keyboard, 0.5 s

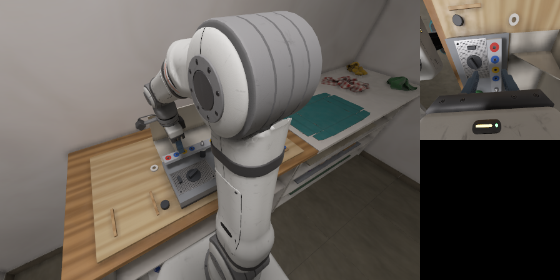R -122 456 452, 10 99 6, -50 0 87, 52. Base. Camera 660, 0 69 73, 100 0 0

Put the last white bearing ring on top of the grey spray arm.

> a100 f42 w17 i6 l11
